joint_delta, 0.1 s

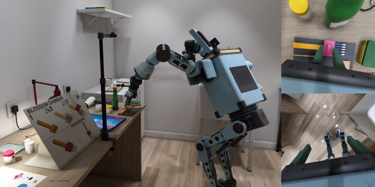R joints 142 4 -71 99 -67 106 -79, 363 42 297, 0 0 -100, 0 -100 0, 110. L joints 7 128 -23 96 120 -21 27, 477 624 54, 34 17 -92, 46 -89 1, 28. Torso joints 309. Base. Camera -957 1633 556, 76 -61 -23, -62 -78 -1

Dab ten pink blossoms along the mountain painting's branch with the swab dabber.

R499500499500500500500500 L617381488467479418272500 B500500500
